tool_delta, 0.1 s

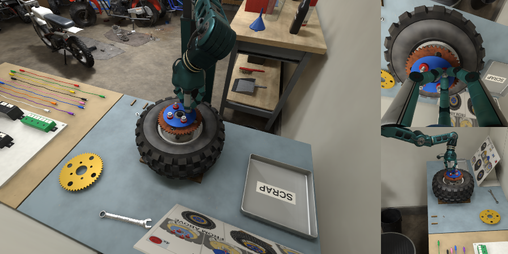R -1 396 419, 0 100 0, 81 0 -58, 11, tips 0 -12 153, 12 7 153, -13 7 153. Base. Camera 615, 1 77 64, 100 -1 0

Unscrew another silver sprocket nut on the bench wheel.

R500500501500500487489t500517490i479488485m521488486 B500500500
